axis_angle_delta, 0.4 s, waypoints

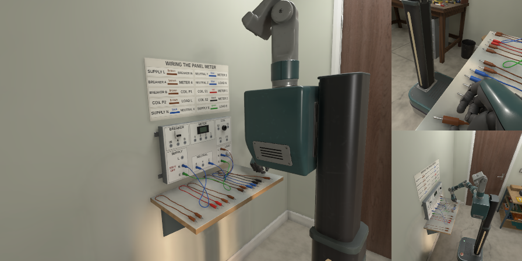R 365 -428 32, -50 -8 -86, -17 99 0, 11, tips 18 28 106, 17 65 107, 6 44 75, -10 40 66, -22 39 60. Base. Camera -235 580 474, 76 -63 -15, -64 -76 -6

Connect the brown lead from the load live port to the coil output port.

position: -0.9 1.2 -2.8; rotation: -0.01 0.03 -1.00 0.4; gripper: 1.2; thumb: 0.0 0.0 0.0; index: 0.0 0.1 0.0; middle: -0.1 0.0 0.0; ring: 0.0 -0.1 0.0; little: 0.1 0.0 -0.1
base: 0.0 0.0 0.0
